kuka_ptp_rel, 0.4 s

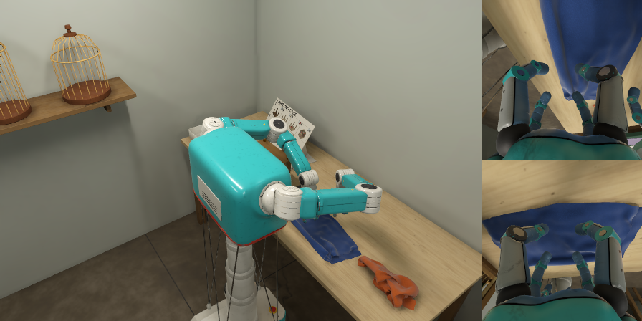R joints 75 34 -90 83 -96 64 32, 477 -120 121, 1 7 -100, -84 -54 -5, 54, tips 0 -34 123, 34 0 123, 0 34 124, -33 0 123. L joints 83 7 -95 88 -101 64 130, 329 -81 125, 0 -10 -99, 86 51 -5, 54, tips 0 33 123, 33 0 123, 0 -34 123, -34 0 123. Torso joints 574. Base. Camera -559 -982 1353, 41 70 -59, 85 -52 -2

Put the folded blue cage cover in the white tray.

R: PTP_REL {A1 -2.54, A2 -4.71, A3 -2.19, A4 -5.50, A5 -2.61, A6 -1.33, A7 0.11}
L: PTP_REL {A1 -3.94, A2 -5.30, A3 -2.86, A4 -8.71, A5 -1.39, A6 -0.93, A7 0.57}
L: GRIP(53.9)
